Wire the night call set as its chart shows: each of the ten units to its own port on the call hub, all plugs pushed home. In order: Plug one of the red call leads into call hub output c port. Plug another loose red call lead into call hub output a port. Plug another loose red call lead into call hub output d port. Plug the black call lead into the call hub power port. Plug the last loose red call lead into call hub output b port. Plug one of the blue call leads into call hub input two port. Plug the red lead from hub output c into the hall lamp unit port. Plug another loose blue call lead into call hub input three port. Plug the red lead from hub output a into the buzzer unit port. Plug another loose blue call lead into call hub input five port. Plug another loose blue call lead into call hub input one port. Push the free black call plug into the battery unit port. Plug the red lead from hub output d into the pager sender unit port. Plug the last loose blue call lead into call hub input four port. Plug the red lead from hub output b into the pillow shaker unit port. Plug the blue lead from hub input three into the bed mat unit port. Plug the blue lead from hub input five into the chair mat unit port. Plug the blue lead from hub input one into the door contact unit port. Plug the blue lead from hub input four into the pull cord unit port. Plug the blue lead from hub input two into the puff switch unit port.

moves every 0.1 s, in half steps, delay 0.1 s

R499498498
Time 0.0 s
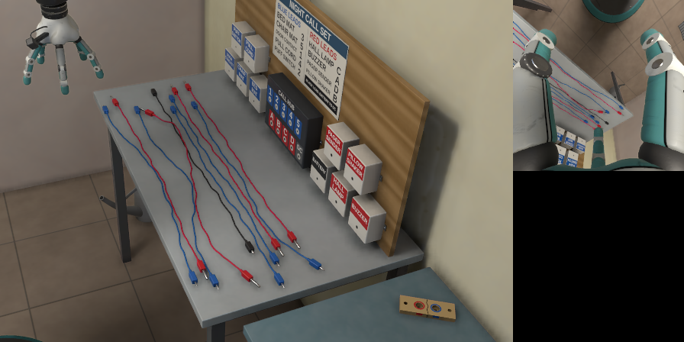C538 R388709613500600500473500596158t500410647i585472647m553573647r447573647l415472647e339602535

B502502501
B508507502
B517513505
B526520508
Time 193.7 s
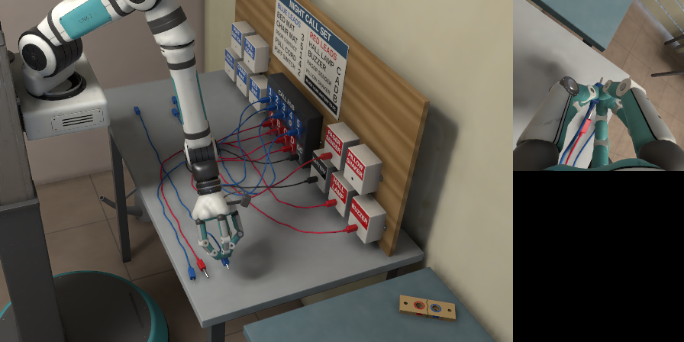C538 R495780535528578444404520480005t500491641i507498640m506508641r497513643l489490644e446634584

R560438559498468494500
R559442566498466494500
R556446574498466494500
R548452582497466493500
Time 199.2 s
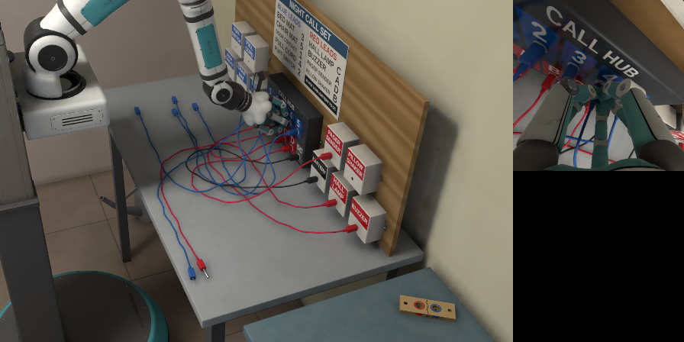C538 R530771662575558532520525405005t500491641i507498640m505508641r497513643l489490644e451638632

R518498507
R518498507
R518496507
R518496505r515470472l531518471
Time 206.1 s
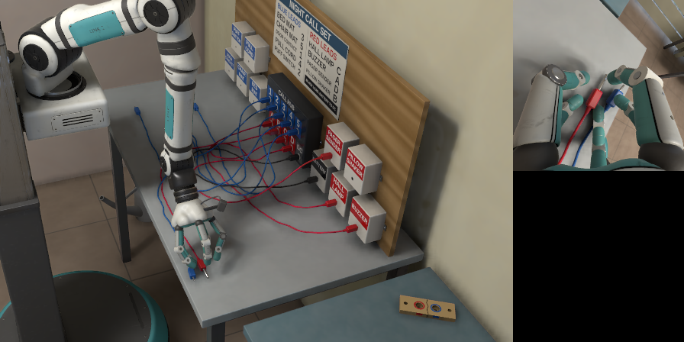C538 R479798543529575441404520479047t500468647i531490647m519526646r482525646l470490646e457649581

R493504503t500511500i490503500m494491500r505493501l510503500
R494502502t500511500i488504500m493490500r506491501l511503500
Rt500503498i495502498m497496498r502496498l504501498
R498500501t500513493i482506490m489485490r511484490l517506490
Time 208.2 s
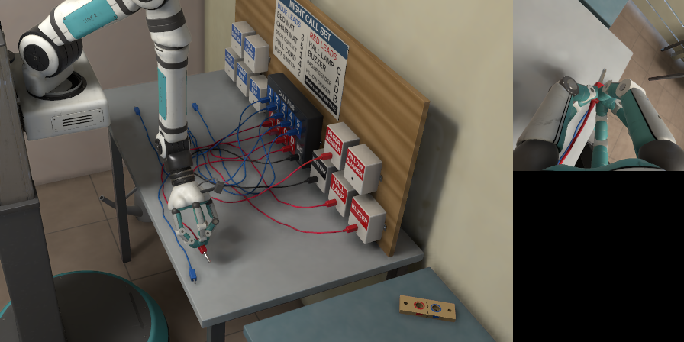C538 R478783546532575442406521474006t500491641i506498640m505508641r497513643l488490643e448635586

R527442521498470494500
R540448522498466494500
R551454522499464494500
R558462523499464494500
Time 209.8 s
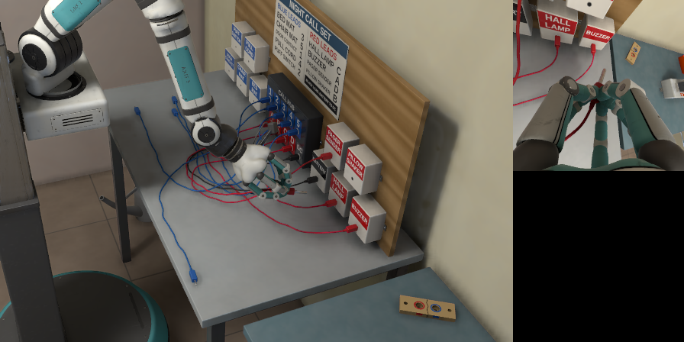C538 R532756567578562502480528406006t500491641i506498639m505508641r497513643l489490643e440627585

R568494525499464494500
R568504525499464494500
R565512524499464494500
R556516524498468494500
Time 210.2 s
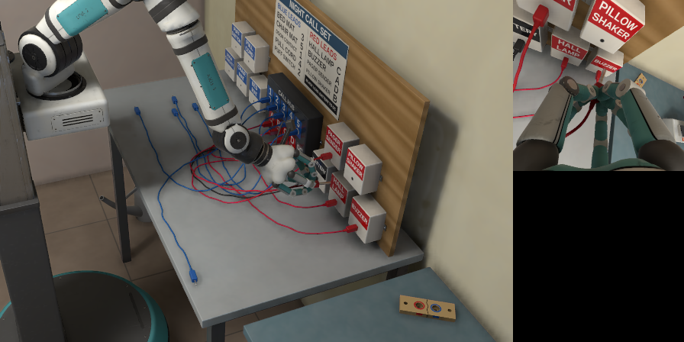C538 R547757573578559522506527404006t500491641i506498639m505508641r497513643l489490643e447635582

R548514521498476494500
R539510520500486496500
R531506517
R517502510500500500500
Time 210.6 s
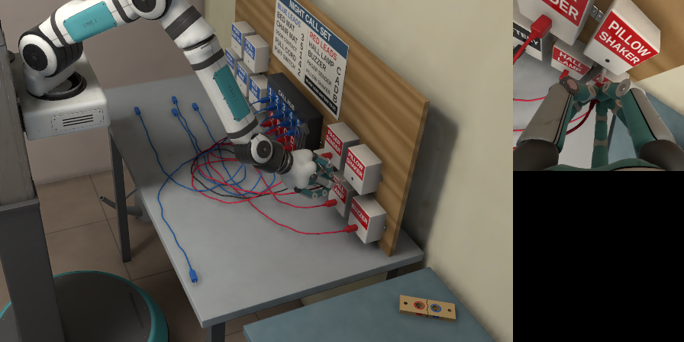C538 R556760577576557531519526405006t500491641i506498639m505508641r497513643l489490643e452642581

hold
hold
hold
hold
hold
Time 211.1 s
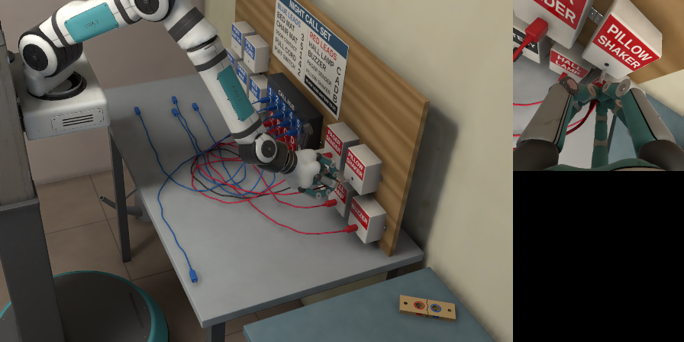C538 R557760578576557530518526405006t500491641i506498639m505508641r497513643l489490643e453643581

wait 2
R502496504
R506494504
R507496506
R506498504
R506498504
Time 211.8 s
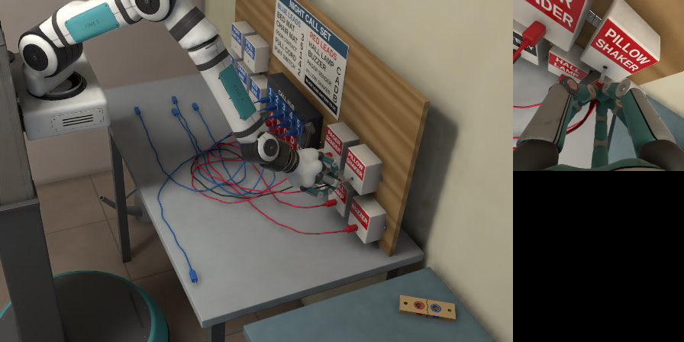C538 R559760579576557530518526405006t500491641i506498639m505508641r497513643l489490643e453643582

R507496506
R509496505
R509498505
hold
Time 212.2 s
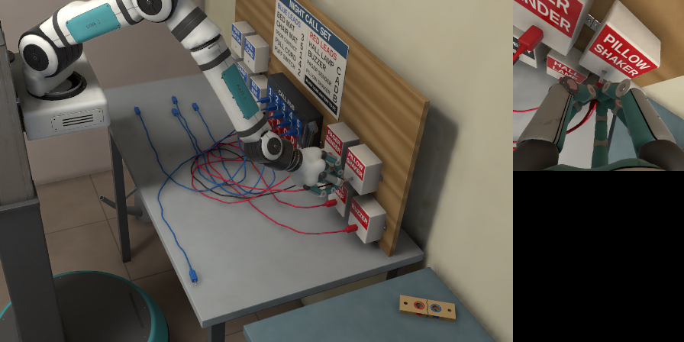C538 R561760579576557530518526405006t500491641i506498639m505508641r497513643l489490643e454644583

hold
hold
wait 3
R496496502
hold
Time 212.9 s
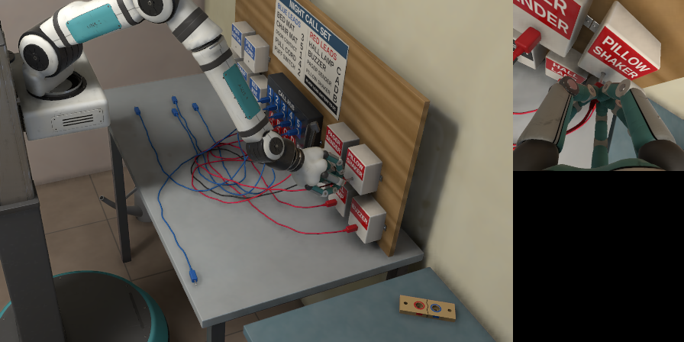C538 R561760580576557530518526405006t500491641i506498639m505508641r497513643l489490643e454644583

hold
R498498501
hold
hold
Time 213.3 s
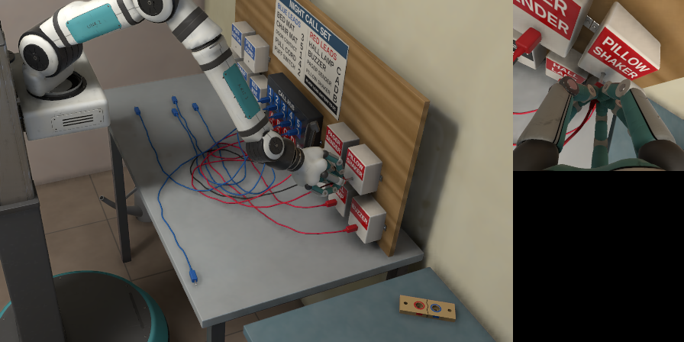C538 R561760580576557530518526405006t500491641i506498639m505508641r497513643l489490643e454644583

R498498501
R501498502i477507479
R506498504
R511496506
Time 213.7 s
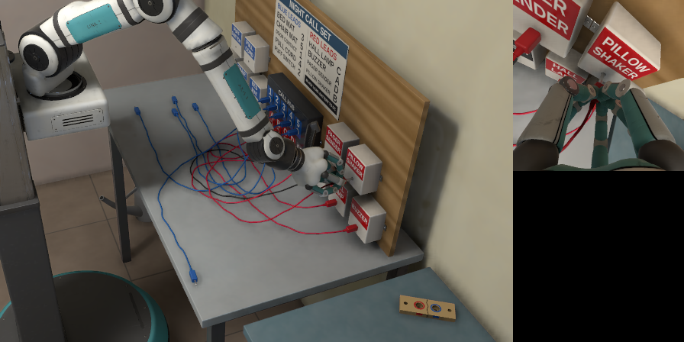C538 R562760580576558530518526405006t500491641i506498639m505508641r497513643l489490643e454644583

R515496509
R515496509
R515498509
R516496511
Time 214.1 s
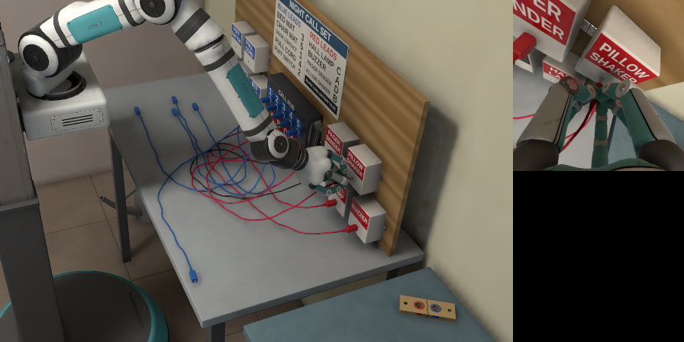C538 R564760581576558530518526405006t500491641i505498639m505508641r497513643l489490643e455645584

R517496510
R519498509
R517498510
R517496510
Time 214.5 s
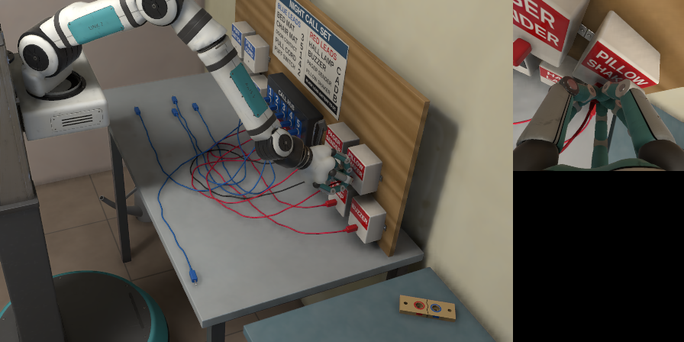C538 R566760582576558530518526405006t500491641i505498639m505508641r497513643l489490643e456646584

hold
hold
R509498507
R504498505
R503498503
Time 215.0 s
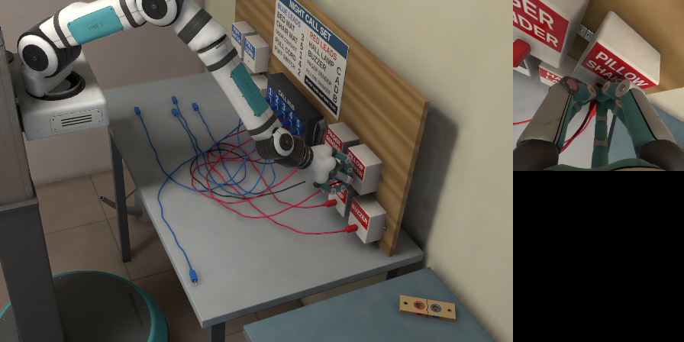C538 R567760582576558530518526405006t500491641i505498639m505508641r497513643l489490643e456646584

hold
R504498505
hold
Rt500514490i482506485m487481483r512477481l523513481
R504496505t500505497i493502496m495493495r504491495l509505495
R504494505t500499500i500500501m500500501r500500501l500500501
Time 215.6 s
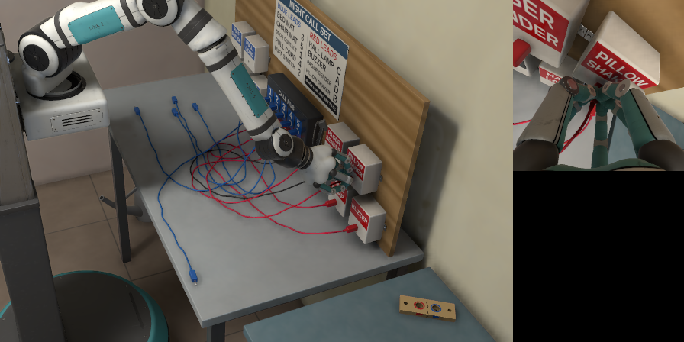C538 R566760582576558530518526405006t500491641i506498639m505508641r496514643l488490643e456646584

R504492505i501500500m500501500r500501500l499500500
R503492503t500500499m500500499
R498494501503500492500t500494501i508497502m504505501r495502500l494501500
R496492500506500484500t500488503i515495504m508509503r492505501l490500501
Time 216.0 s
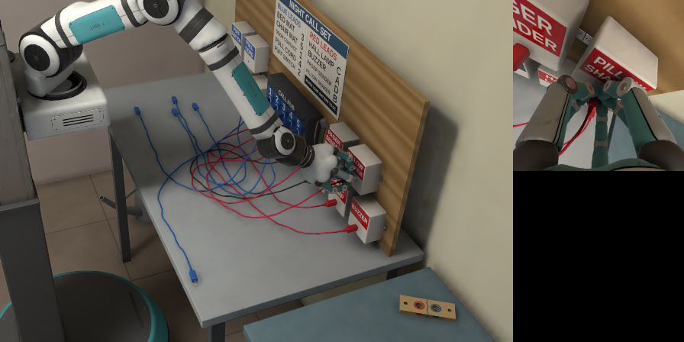C538 R568759583577556531519527405014t500487642i509497640m507511642r494517645l485489644e456646584

R493492499509500481500t500484503i519494505m510513503r490509501l486499502
R492490497509500481500t500485503i517494504m509512503r487510502l487500502
R492484497505500487500t500490502i512496503m506509502r492506502
R490480498501500497500i509497502m504505501r495503501l495501501
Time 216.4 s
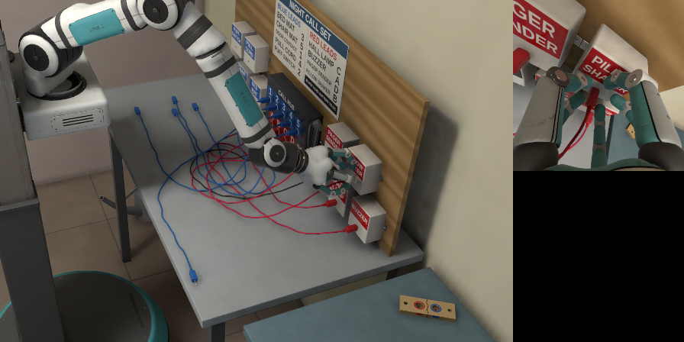C538 R567757582583544533522529407045t500470646i526491645m517524646r482526646l471489646e456648582

R483476496495500513500i508497502
R475472491488500527500t500499500
R463462485484498533500i501500500l499500500
R452458486486498532500
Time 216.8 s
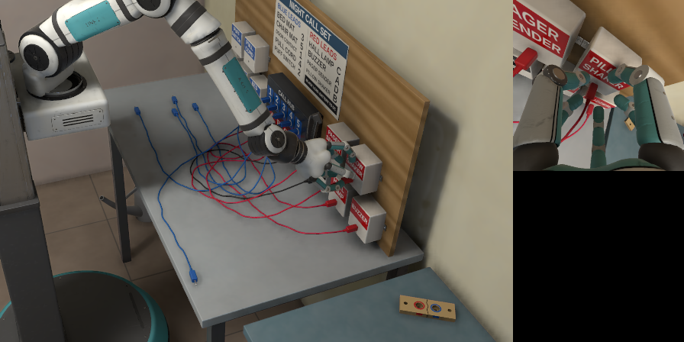C538 R561751580575559530518526405049t500468647i533489647m519526646r481527647l469490647e450638584

R440462502489494520500i498501500
R428472529495484509500
R424486557499476503500
R428498575500474500500
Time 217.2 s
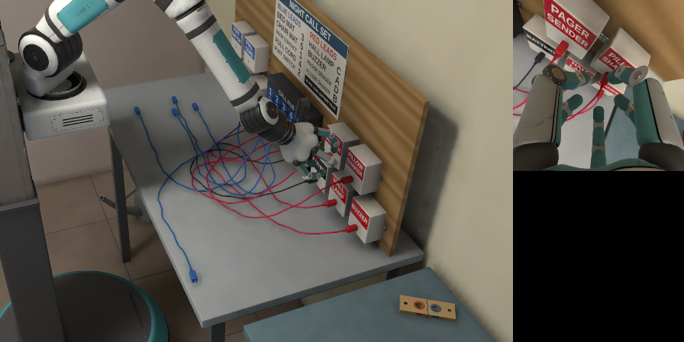C538 R547746585566567534525523406050t500467647i532490647m519526646r481527647l469489647e442628588

R431508587498472501500
R434512589498470501500
R437514590500470500500
R438514590501470502500
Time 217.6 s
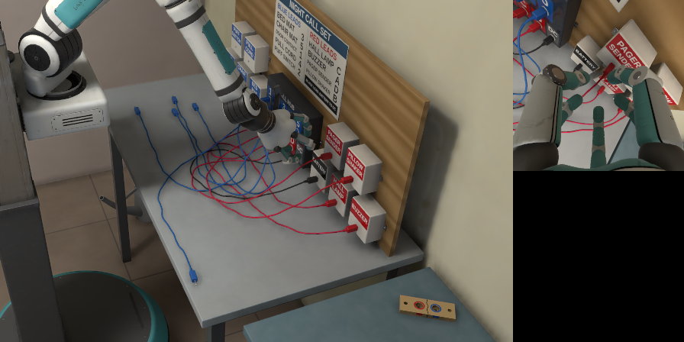C538 R533748605557568546544522413050t500467647i532490647m519526646r481527647l469489647e439624593

R441514591501470502500
R441516591500472500500
R441518591500472500500
R443518590500470500500
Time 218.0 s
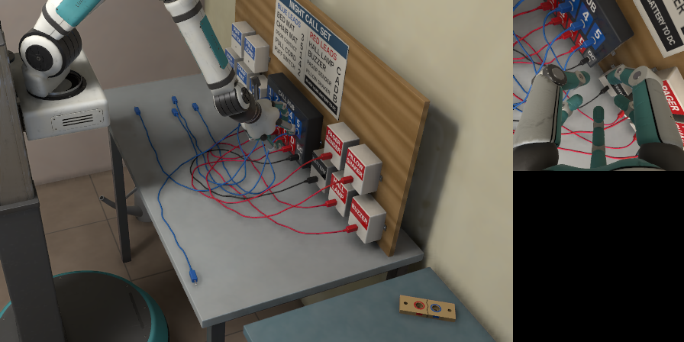C538 R521752625546568557561522424050t500467647i532490647m519526646r481527647l469489647e439623599

R443518590498470501500
R444518592498472501500
R444518592501472502500
R446518591501472502500
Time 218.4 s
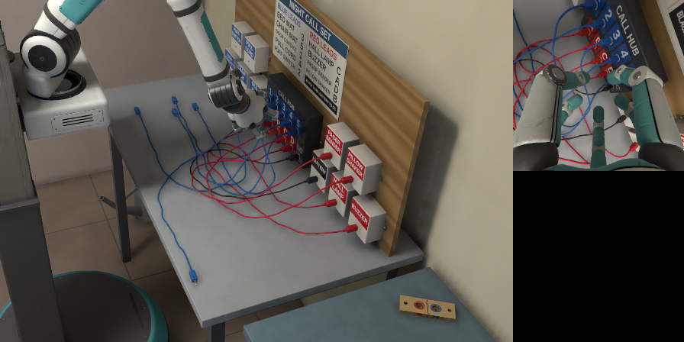C538 R509756645533569564576521439050t500467647i532490647m519526646r481527647l469489647e440623607

R446518591500470500500
R444518592500470500500
R443518590500472500500
R445518589500472500500
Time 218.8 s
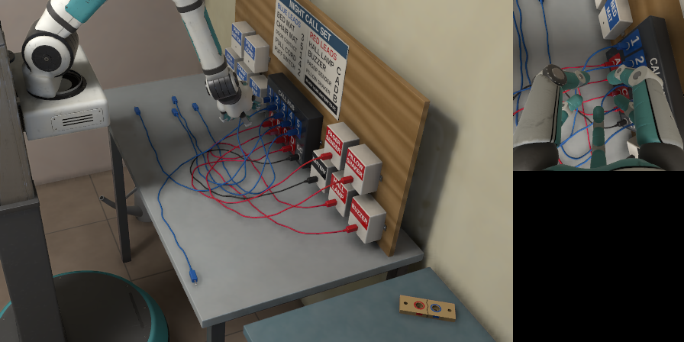C538 R497761666518570570587521456050t500467647i532490647m519526646r481527647l469489647e442625616

R446518591500472500500
R446518591498472501500
R445520589499472503500
R447520590501470502500
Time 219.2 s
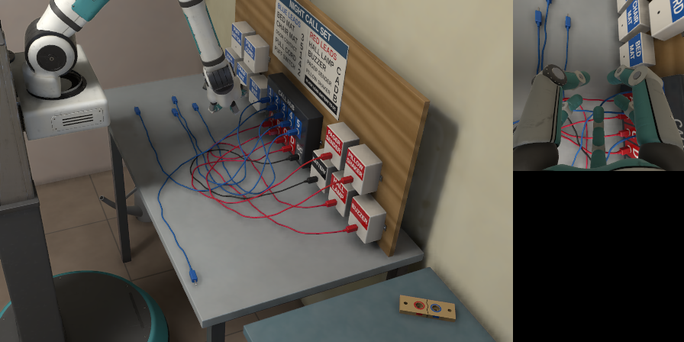C538 R485765686503570571594521475050t500467647i531490647m519526646r481527647l469489647e443628628

R447522590500470500500
R446522591500472500500
R445524589500472500500
R447526588500472500500
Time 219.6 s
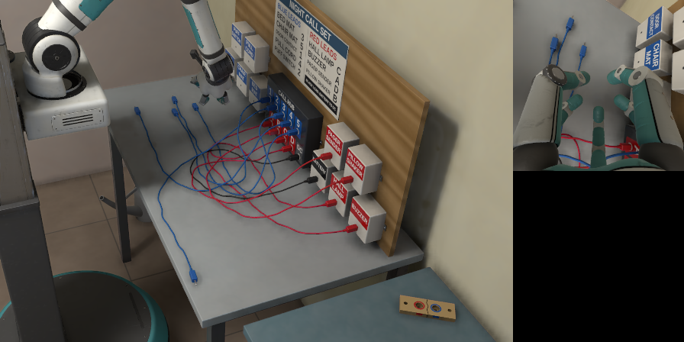C538 R473771706487571569598521496050t500467647i531490647m519526646r481527647l469489647e443634642

R452528582500474500500
R456530574501476502500
R465532556501480502500
R475530539500486500500
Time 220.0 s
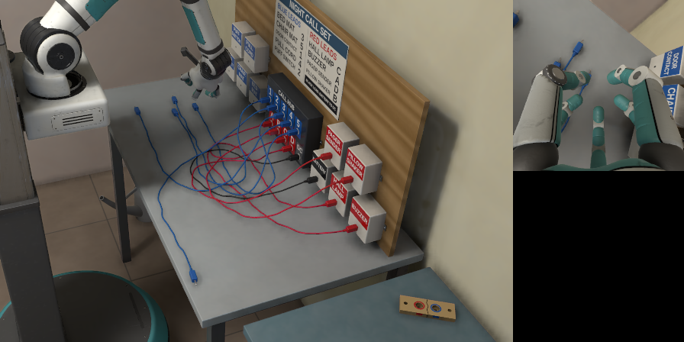C538 R464778722475571566597522513050t500467647i532490647m519526646r481527647l469489647e443642653

R486518519500492500500
hold
hold
hold
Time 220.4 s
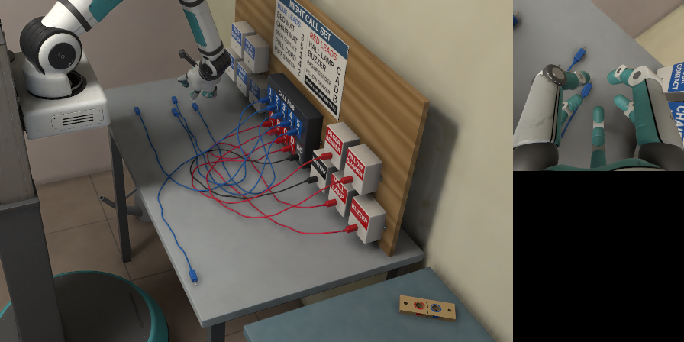C538 R462781725472571564596522517050t500467647i532490647m519526646r481527647l469489647e443645656

hold
hold
R501498497
R503498497
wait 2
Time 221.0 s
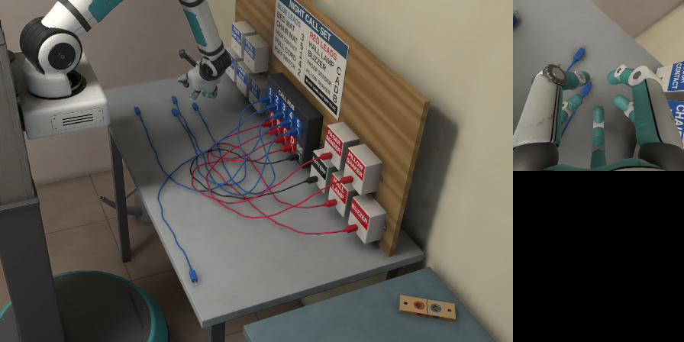C538 R462781725472571565596522517050t500467647i531490647m519526646r481527647l469489647e443645656

hold
R494514507
R489530516
R488544523
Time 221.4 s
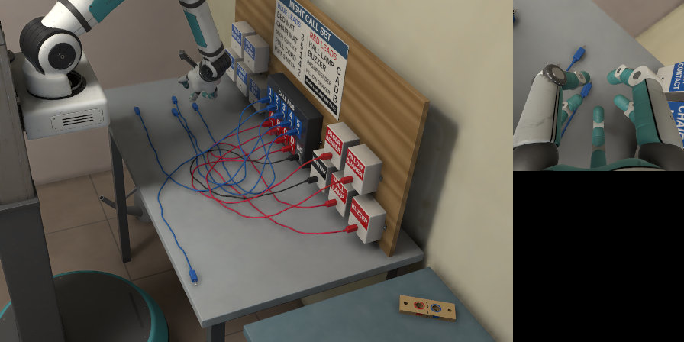C538 R461784727472571564596522517050t500467647i531490647m519526646r481527647l469489647e444648658

R488550523
R491550515502500499500
R497544503
R501532497
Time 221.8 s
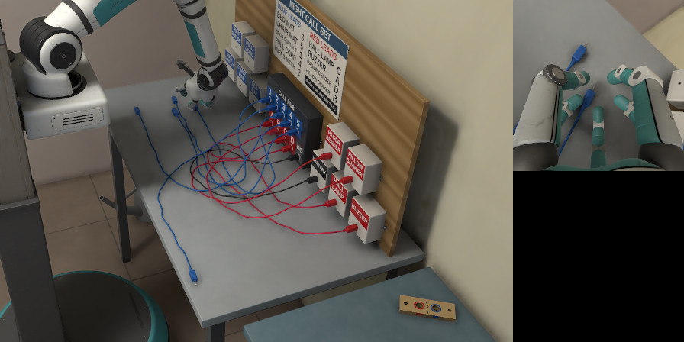C538 R460795731472571565596522517050t500467647i532490647m519526646r481527647l469489647e446657662

R500522496t500502500i498501500m499499500r501498500l501501500
R500512496t500505500i495502500m497497500r503496500l505502500
R499504494t500508500i491503500m495494500r505493500l508503500
R499502494t500510500i489503500m494492500r505492500l509504500
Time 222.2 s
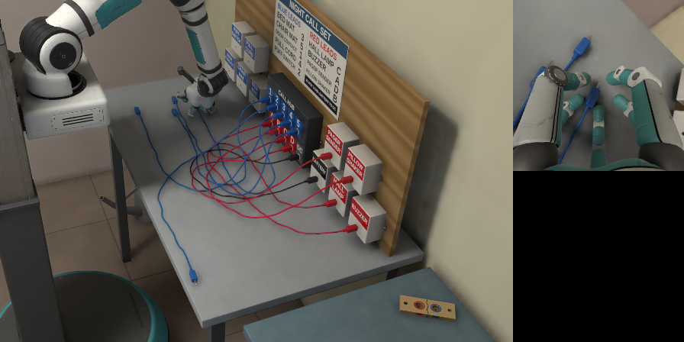C538 R460798730472571565596522517042t500472647i528491647m517524646r484524647l473491647e447660663

R499502494t500511500i488503500m493491500r506490500l511504500
R500500496t500505500i494502499m494491500r504494500l507502500
Rt500505500i494502499m497496500r499500500l499500500
Rt500501500i498501499m500499500r501497499l502502499
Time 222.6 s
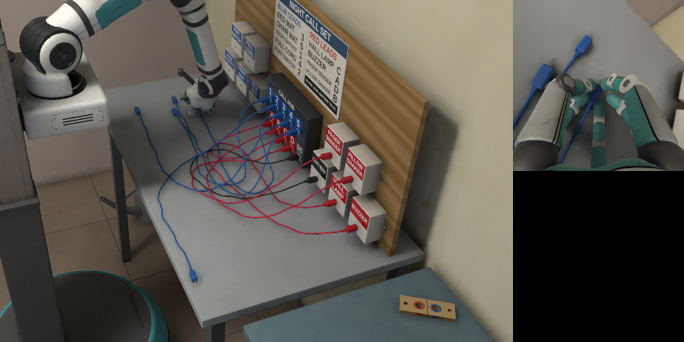C538 R460799730472571565596522517024t500481647i518494647m511515647r488518648l480492648e447661663

Rt500506497i491503496m496494496r506490495l510505495
R499490498t500515491i479507487m488484487r514479486l524509486
R498482496t500517489i476508483m486480483r515476482l527511482
R500470496t500519487i474508478m484478479r516472476l529515476
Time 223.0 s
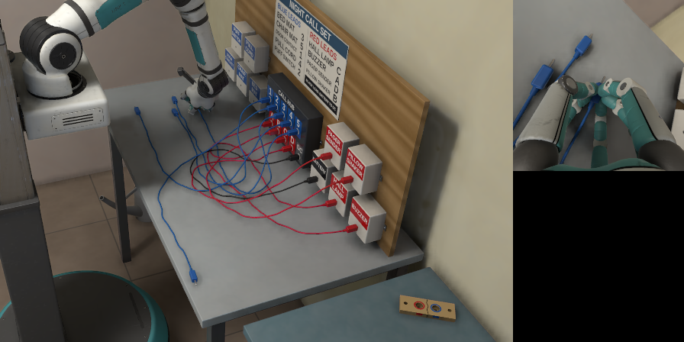C538 R460797729472571565596522517009t500489643i507498641m506509642r495515644l488491644e447659662

R502460495t500521484i473509474m483476475r516469471l531518471
R503454492t500520485i474508476
R501456491l530517471
R499472494t500514490i481506484m486481482r512474479l525515478
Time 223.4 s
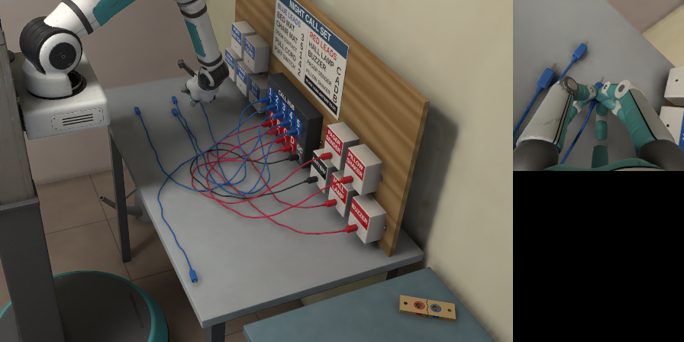C538 R461789728473571565596522517007t500491642i505499640m506508641r497514643l488491644e445652660

R498490496500498500500t500511492i485505488m489484486r509478483l521514483
hold
hold
R502482490500508500500t500512492
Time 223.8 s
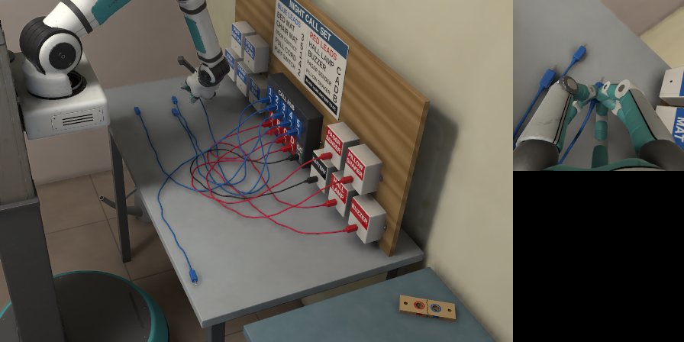C538 R461788728472571565596522518007t500490642i505498640m506508641r497514643l488491644e445651659

R506468484502518499500
R512464482504528498500
R514472481504534498500
R518480481502536499500
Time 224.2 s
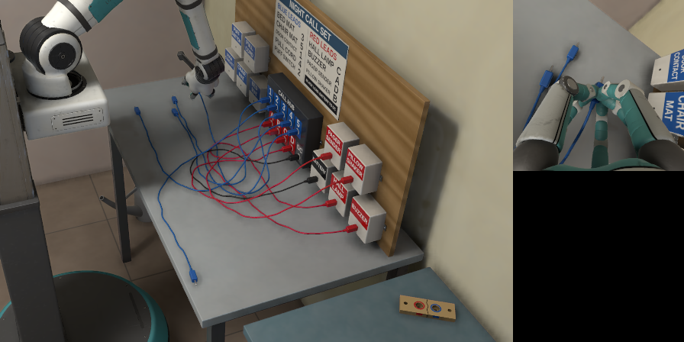C538 R464782725485570570598521500007t500490642i505498640m506508641r497514643l488491644e442644656

R520486481502538499500
R523492482504538498500
R524496481504538498500
R524498481502538499500
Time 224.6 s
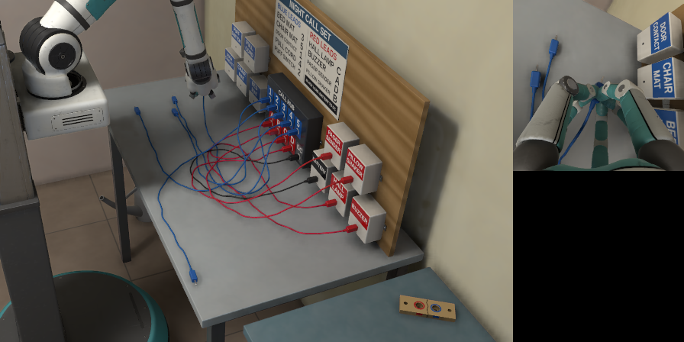C538 R469780722506569573594521473007t500490642i505498640m506508641r497514643l488491644e440640655

R524500481501538497500
R525500483503538497500
R526502484504538498500t500513491i483505486m487483485r510476481l523514481
R526504484504538498500t500514490i481506484m486482483r511475479l525515479
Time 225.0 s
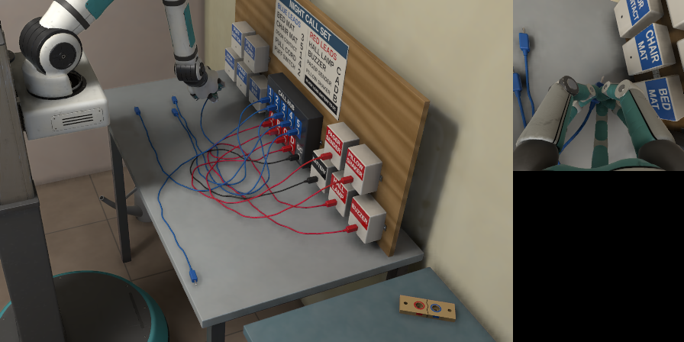C538 R475781718526567569583521448007t500490642i505498640m506508641r497514643l488491644e438640657

R526504484504538498500
R526506489504538498500t500517488i478507481m485479479r513472476l528516475
R527508491502538499500t500518486i477507479m484478477r514471473l529517473
R526512495501538497500t500519485i476508477m483477475r515470471l530517471
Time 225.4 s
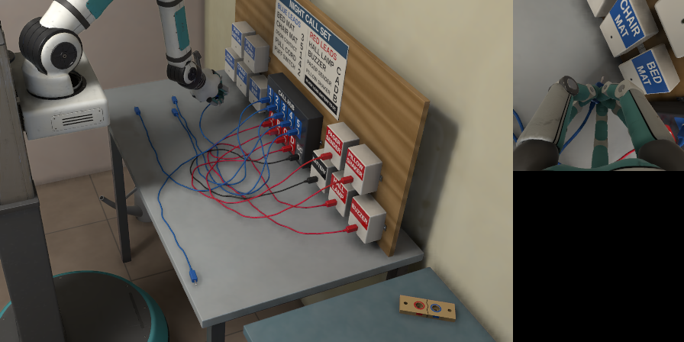C538 R482782716545566561566522428007t500490642i505499640m506508641r497514643l488491644e436642661

R526512500503538497500r515470472
R525514502504538498500t500519486
R524516505504538498500
R525516507504538498500
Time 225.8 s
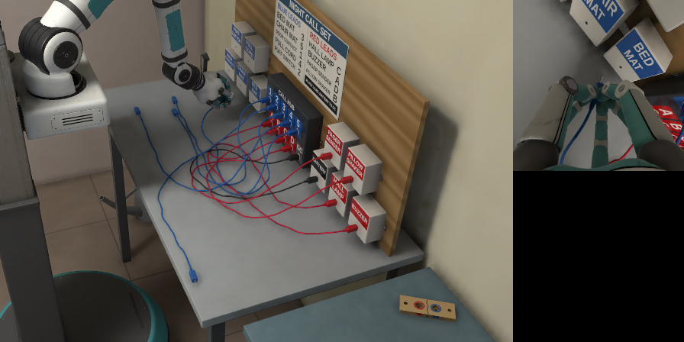C538 R488786716561564547543523413007t500491641i505499640m506508641r497514643l489491644e434647667

R524514509502538499500
R526510510502534499500
R526510510501528497500
R528508510501518497500t500516488i478507481m484478479r513472475l528516475
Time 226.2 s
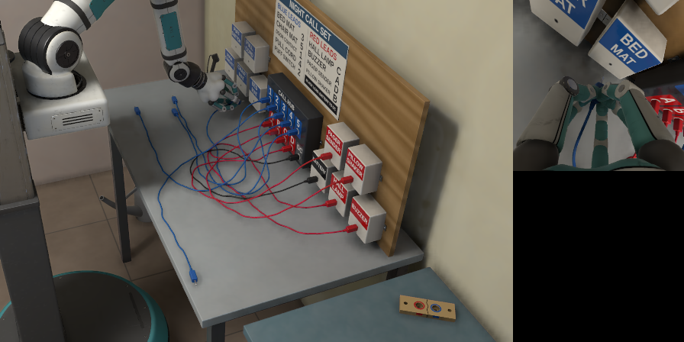C538 R494789718571563532521524405007t500491641i505499640m506508641r497514643l489491644e431652673

R529504511t500511492i484505488m488484486r510477483l522514482
R520502507500502500500t500511493i485504489m489484487r509478484l521514483
hold
Ri485505488r509477483
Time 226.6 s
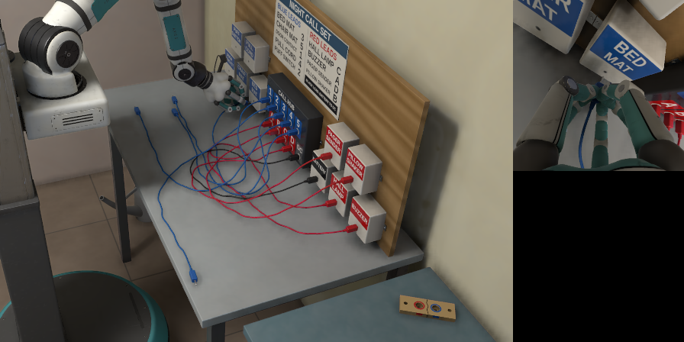C538 R498790720572563529518524404007t500490642i505498640m506508642r497514644l488491644e432655674

hold
hold
R504496500
R510494502
R510494502
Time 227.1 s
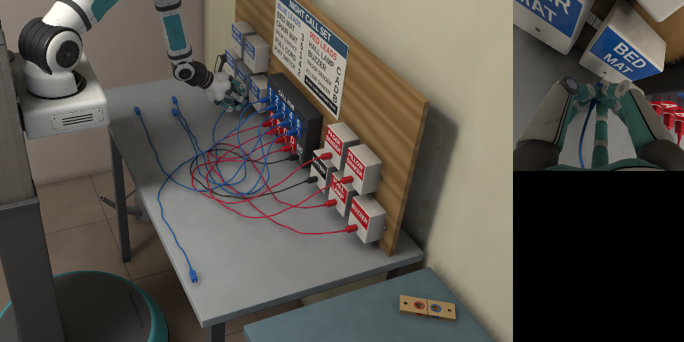C538 R499790721572563529518524405007t500490642i505498640m506508642r497514644l488491644e432655674

R507496501
R507498501
R507498501
R504498500
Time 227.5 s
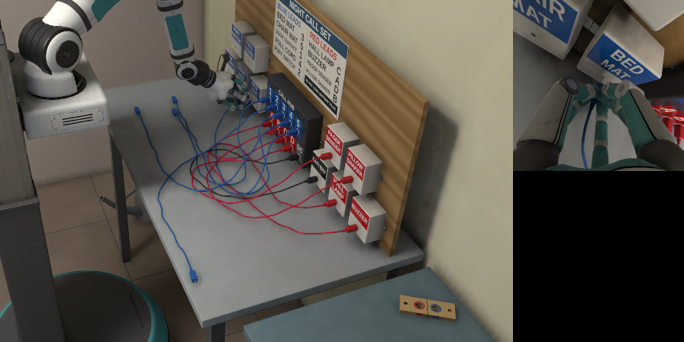C538 R501790721572563529518524404007t500490642i505498640m506508642r497514644l488491644e433655673

Ri484505487m488484485r510477482l522514482
Rt500513491i483505486r510476481l523514481
Rt500514490i481506484m486481483r511475479l525515479
Rt500515489i481506483m486481482r512474478l526515478
R502498499t500518487i478507480m484478478r514471474l528516474
R504498500t500519485i476508477m483477475r515470471l530517471
R507498501r515470472
